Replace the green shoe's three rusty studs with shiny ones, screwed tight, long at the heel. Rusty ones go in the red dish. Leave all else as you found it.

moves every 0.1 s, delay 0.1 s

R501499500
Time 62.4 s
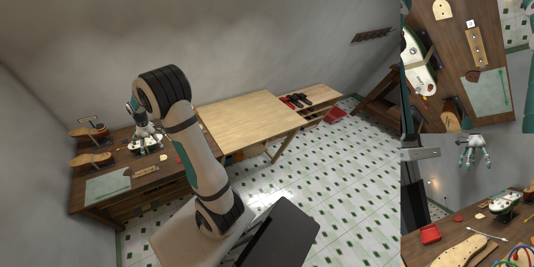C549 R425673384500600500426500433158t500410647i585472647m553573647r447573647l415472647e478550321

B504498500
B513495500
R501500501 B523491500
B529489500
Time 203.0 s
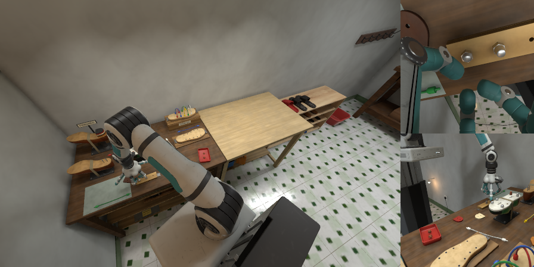C549 R396728356500600500570501429022t500481633i613463629m511516632r489515632l387463629e445582324

R501521500
R501523500500500500500i501500499l499500499
R501521500
R501517500500500500500
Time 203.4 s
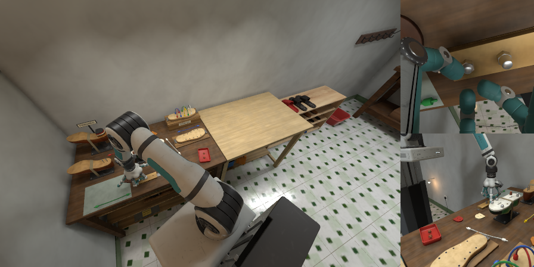C549 R396738356500600500570500429022t500481633i611464631m511516632r489515632l389464631e443590326

R502512499i502499498l498499498
R502507500
R501503500
Ri501500499
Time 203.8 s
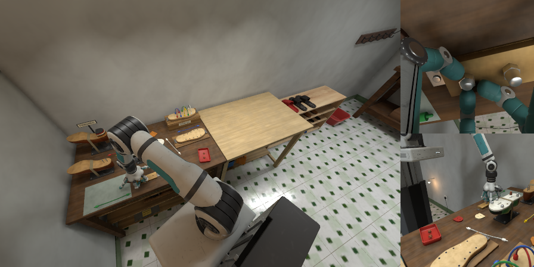C549 R396743356500600500570500429021t500482632i612463630m511516632r489515632l388463630e442593327

Rr499500501
Rt500501501m500499501r500499501
Rt500504501m498496501r502496501
hold
Rt500505500m497496500r502496500
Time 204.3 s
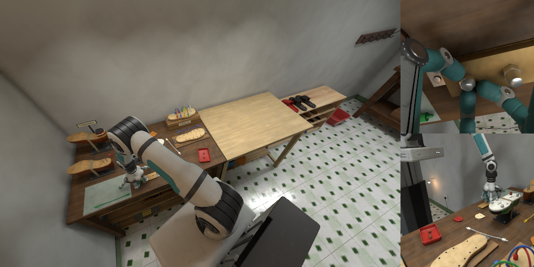C549 R396743356500600500570500429017t500484632i611464631m510514632r490514632l387463629e441593327

Rt500501500m499498500r503496500
Rm499499499r500499499
Rt500502498i499500500m499498498r501499498l502501502
Ri497501503l505502504
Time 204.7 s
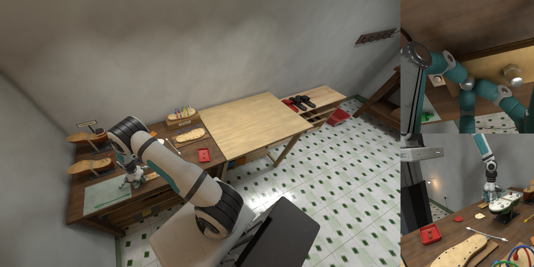C549 R396743356500600500570500429013t500486632i611464631m509512632r492511632l387463629e441593327

Ri496501503r501499499l506502505
Ri497501502l505502504
hold
Ri495502504l499500499
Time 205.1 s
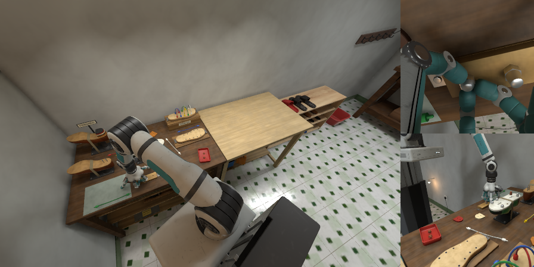C549 R396743356500600500570500429013t500486632i606466635m509512632r492512631l397467638e441593327

Ri494502504
hold
R502498500
R502493500i498501502
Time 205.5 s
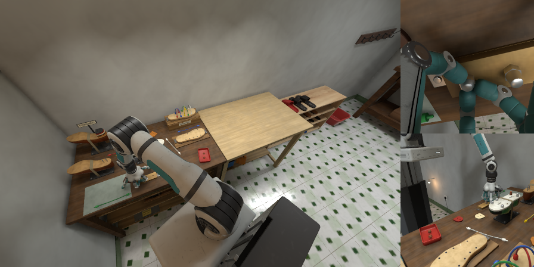C549 R396743356500600500570500429013t500486632i600468639m509512632r492512632l400468640e441593327

R502481500
R502469501
R502459505500501500500i500500499
R503454512500502500500i502499498
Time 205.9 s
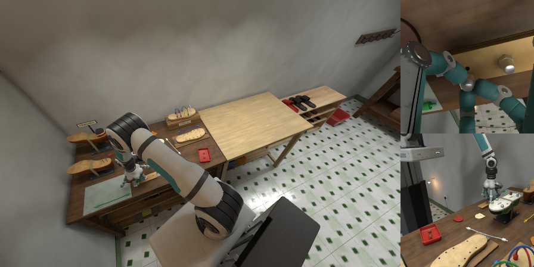C549 R397733356500600500570500428013t500486632i598468641m509512632r492512632l400468640e445583325

R505455522500505500500i501499499
R506459530499507500500i499500501
R507463535499508500500
R507466538500508500500
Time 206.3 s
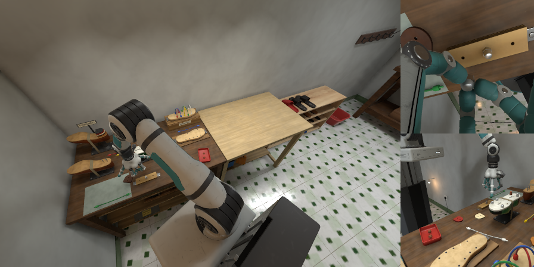C549 R398714367500600500564500423013t500486632i599468640m509512632r492512632l400468640e453574327

R507472541500508499500
R508478544500509499500i501500499
R509487547500509500500
R509495549500509500500
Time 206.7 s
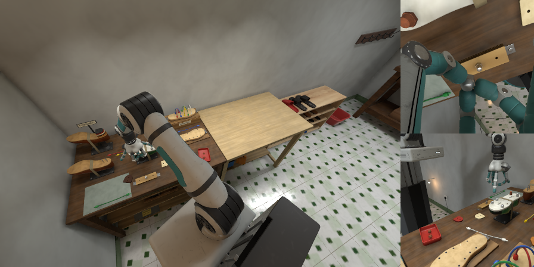C549 R401703386500600500553500415013t500486632i598468641m509512632r492512632l400468640e458575334

R509500550501509500500i499500500
R510501549501509500500
R509503544500508500500
R507505537500506500500
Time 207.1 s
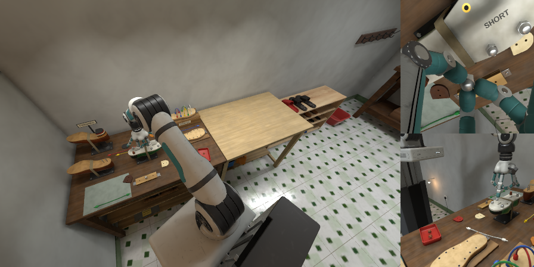C549 R405703407500600499540499409013t500486632i597468641m509512632r492512632l400468640e460586344

R505509525501504500500
R504511513
R502508505501501501500
hold
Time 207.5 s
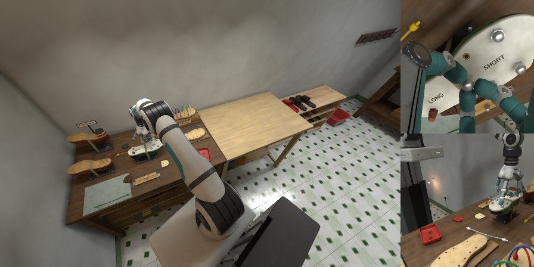C549 R406708417500600500536499407013t500486632i597468641m509512632r492512632l400468640e461594347

hold
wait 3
R501499499
hold
hold
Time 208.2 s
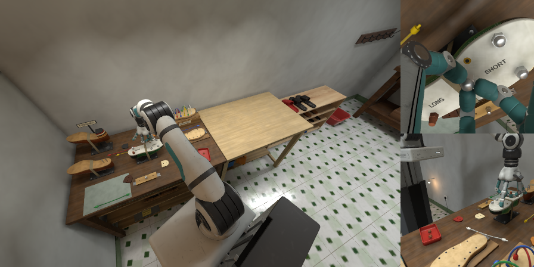C549 R406708417500600500535500406013t500486632i597468641m509512632r492512632l400468640e461594347

R501508499
R501516499
R501519499
R500515500500500500500
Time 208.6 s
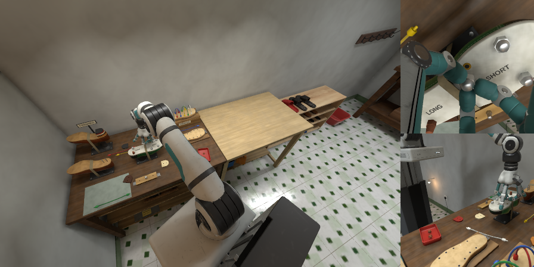C549 R406714417500600500535500406013t500486632i597468641m509512632r492512632l400468640e460598348

R501511500
R501506499
R502503499
Rm498499499
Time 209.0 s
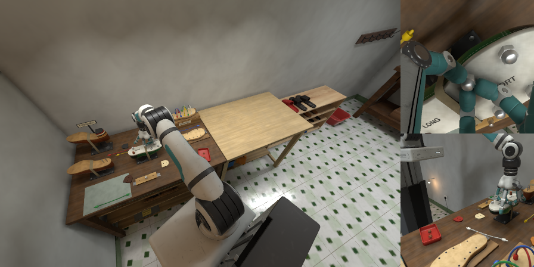C549 R406718417500600500535500406013t500486632i597468641m509512632r492512632l400468640e459600349

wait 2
Rt500501500m499499500r501500500l498499499
R501499499t500500501m500499500r500499500l499500500
Rt500499500m501500500r500501500
Rm501501500r499501500
Rt500499500r499502500
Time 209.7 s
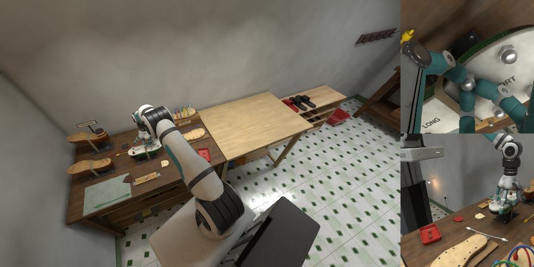C549 R406718417500600500535500406015t500485632i597468641m510513632r491512632l400468640e459600349

R501499500t500498500m501502500
Rt500496500m502503500r498503500
Ri501500499m501502500
Ri508498495l494498495
Ri512496492l495498496
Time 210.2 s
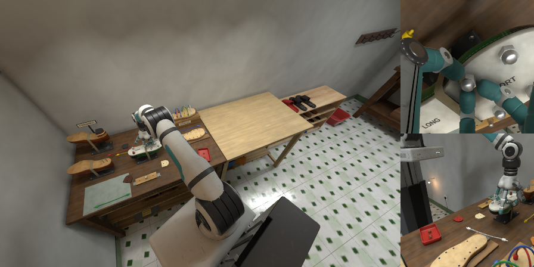C549 R406718417500600500535500406021t500481632i597468640m511515632r489515632l401468640e459600349

Ri512496492m501501500l490496492
Ri508497494l491497493
Ri504499496r499501501l493498495
R501498499l496499496
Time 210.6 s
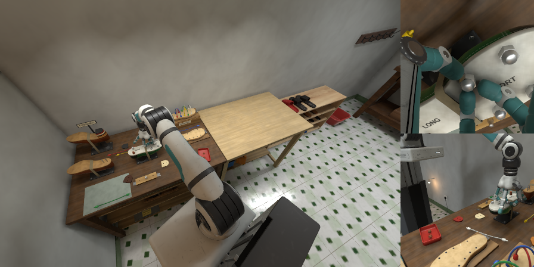C549 R406718417500600500535500406023t500481632i611464631m512516632r489515632l393465634e459600349

R501490499l495498495
R501476500i502499499
R501468500
R501467500
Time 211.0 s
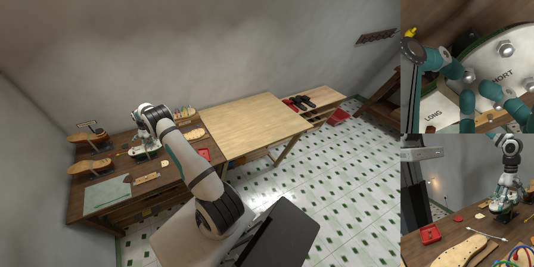C549 R406711417500600500535500406023t500481632i613463629m512516632r488516633l388464630e460594347

R502476499
R501488499
hold
hold
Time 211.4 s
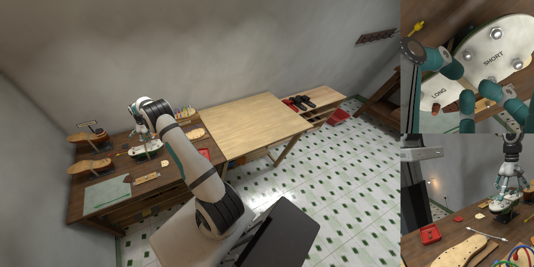C549 R406703417500600500535500406023t500481632i612464630m512516632r488516633l387463629e461590347

hold
R502499500t500497503i500500499m501502503r498502503l501500501
Rt500482512i494502505m510514512r490514512l507502506
Rt500460517i485505511m525535518r475535517l517506513
Rt500443512i480507512m534546512r466547512l523508515
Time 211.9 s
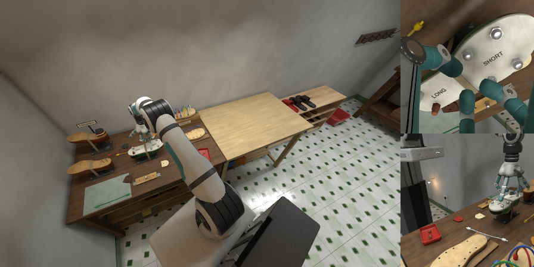C549 R406703417500600500535500406043t500470641i606465635m517524640r483524641l391464632e461591347

Rt500452503i483506509m530542502r469542502l521507512
Rt500468497m519526496r481526496
hold
hold
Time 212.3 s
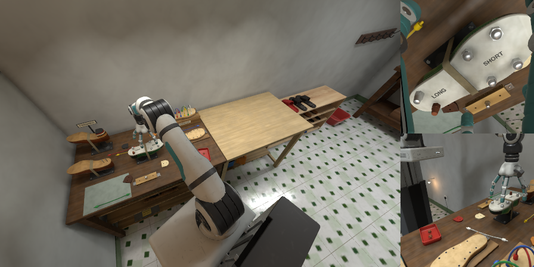C549 R406703417500600500535500406157t500413648i586472647m551570648r449570648l413472646e461591347

hold
R501500499t500508500i497501500m498498500r502498500l504501500
R501501499500499500500t500512500i493502500m496494500r504495500l507502500
R501502500t500511500i491503500m494492500r506492500l509503500
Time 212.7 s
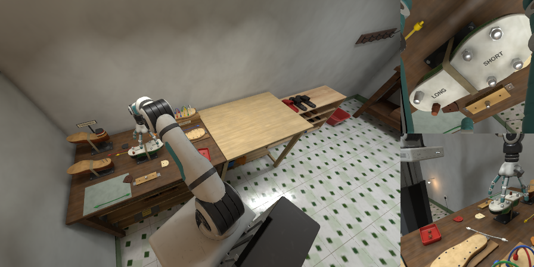C549 R406703417500600500536500407157t500415647i584473647m551571647r449571647l417473647e461591347

R501502500500499500500t500508499i490503499m494492499r506492499l509503499
R501502500t500505499i490503499m494492499r506492499l510503499
R501501499500499500500t500505500i490503500m494492500r506492500l510503500
R501501499t500505500i490503500m494491500r506491500l510503500
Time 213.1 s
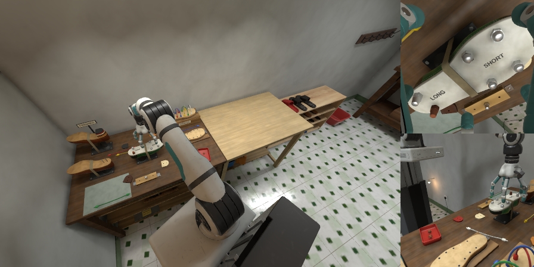C549 R406705417500600500537500407132t500426646i571477647m543560646r457560646l429477646e461592347

R501502500500499500500t500505500i490503500m493491500r507491500l510503500
R502502500t500506500i489504500m493491500r507490500l511504500
R502501499500499500500t500507500i489504500m493491500r507491500l511504500
R501501499t500508500i489504500m493490500r507491500l511504500
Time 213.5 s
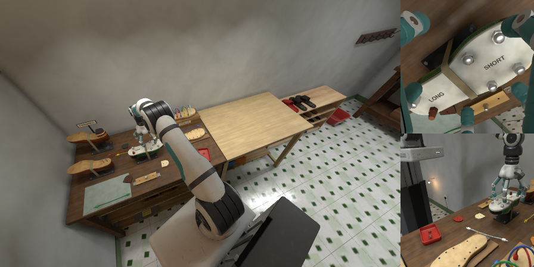C549 R406706417501600500538499408110t500433647i558481647m536549646r464549647l442481646e461593347

R501502500500499501500t500508500i489504500m493490500r507491500l511504500
R501502500t500509500i489503500m493490500r507490500l511504500
R501502499500499500500t500508500i489503500m493490500r507490500l511503500
R501502499t500509500i488504500m493490500r507490500l511503500
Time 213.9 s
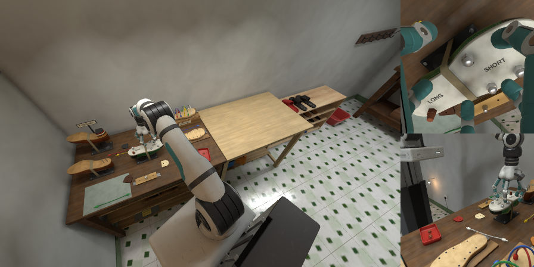C549 R406707417500600500539500408084t500443647i546485647m527538647r472538647l454486646e461593347

R501502500500499500500t500510500i488504500m493490500r507490500l511503500
R502501500t500511500i488504500m493491500r507490500l511504500
R502501499500499500500t500511500i489504500m493491500r507490500l511504500
R501502499t500511500i489504500m493490500r507490500l511504500
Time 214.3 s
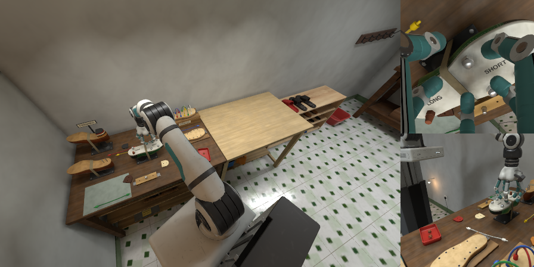C549 R406708417500600500541499409057t500456647i532490647m519527647r481527647l467489647e461594347

Rt500511500i489504500m493490500r507490500l511504500
R501500500t500511500i494502500m497495500r503495500l507502500
Rt500511500i494502500m497496500r503496500l505501500
Rt500511500l504501500
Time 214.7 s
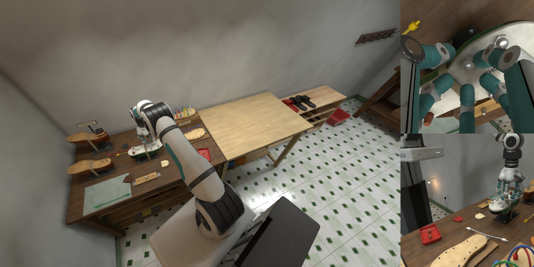C549 R406709417500600500541499409033t500470647i521493647m513518647r487518647l478493647e460595348

Rt500502499i496501498m498497498r503497498l503501498
Rt500504498i493502497m496494497r505494497l508503497
R501501499t500503500i500500499m500500499r500500499l501500500
R501508500t500501500i499500500m500499500r500499500l501500500
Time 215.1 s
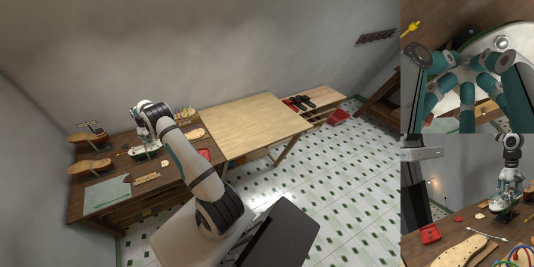C549 R406709417500600500541499409021t500477646i516495645m510513645r491513645l484495645e460595348

R501514500t500503499i495501498m497496498r502496498l503501498
R502511500t500501500i499500501m499499501r501499501l501500501
Rt500503500i498501501m499498501r501498501l502501501
R501500499t500503501i503499502m502503502r498503502
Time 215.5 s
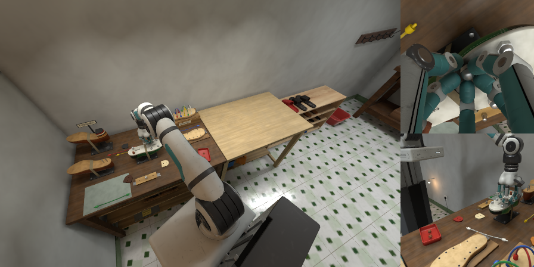C549 R406714417500600500541499409018t500479646i514495646m509513645r491512645l485495645e460598348

R501501499501504500500t500504501l503501501
R501500500501522500500t500504500l504501500
R501499500500541501500t500505500l504501500
R501499500500549501500t500505500i501500500l499500500
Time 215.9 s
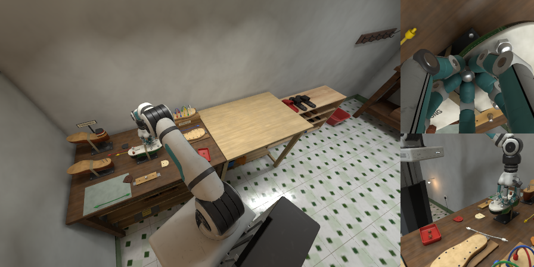C549 R406714417500600500519500402018t500484646i516494647m511515647r489514647l487496647e460598348

R502499500500550500500t500501500i498501499m499498499r501498499l502500499
R502499499500551500500t500503497i493503496m496494496r504494496l508501495
R502499499500551500500t500507495i488504494m493490494r507490494l514503493
R501499499500551500500t500509495i487504493m492490493r508490493l516503491
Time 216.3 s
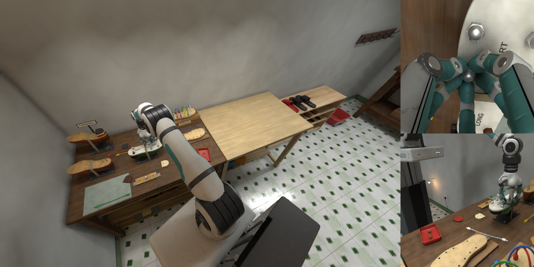C549 R406714417500600500445500417014t500486646i514495645m509512645r491512645l487497647e460597348

R501499499500551500500i489504494
R501499499500550500500m493492495r506492495
R501499499500550500500m492493495r505492495l516500492
R501499499500551500500l516499492
